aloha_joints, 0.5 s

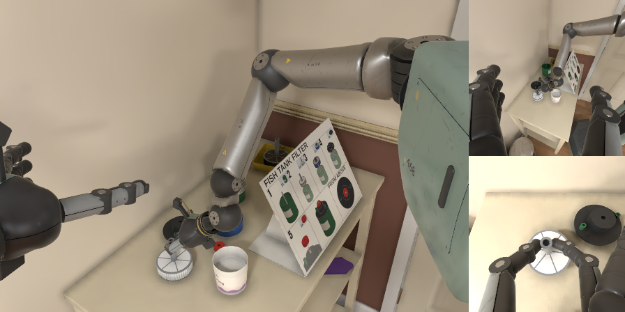R joints 77 43 -128 97 -25 -59 -116, 598 -326 922, 66 -30 -69, -42 -91 -1, 12, tips 0 -16 145, 23 102 130, 0 13 147, -23 102 130. L joints 89 46 -66 82 -61 56 141, 580 87 1435, -15 -95 -29, -98 18 -7, 126, tips 0 76 145, 23 -74 147, 0 -74 147, -23 -74 147. Torso joints 920. Base. Camera 364 466 1713, 6 -84 -54, -100 -5 -3
[1.553, 0.811, -1.146, 1.434, -1.069, 0.976, 2.455, 1.00, 0.000, 0.076, 0.145, 0.023, -0.074, 0.147, 0.000, -0.074, 0.147, -0.023, -0.074, 0.147, 1.350, 0.748, -2.232, 1.697, -0.431, -1.028, -2.028, 0.09, 0.000, -0.016, 0.145, 0.023, 0.102, 0.130, 0.000, 0.013, 0.147, -0.023, 0.102, 0.130, 0.920, 0.000, 0.000, 0.000]

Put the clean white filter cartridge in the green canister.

[1.553, 0.812, -1.144, 1.436, -1.069, 0.975, 2.457, 1.00, 0.000, 0.076, 0.145, 0.023, -0.074, 0.147, 0.000, -0.074, 0.147, -0.023, -0.074, 0.147, 1.379, 0.872, -2.063, 1.818, -0.730, -1.046, -1.888, 0.00, 0.000, 0.005, 0.135, 0.023, 0.090, 0.139, 0.000, -0.017, 0.129, -0.023, 0.090, 0.140, 0.920, 0.000, 0.000, 0.000]
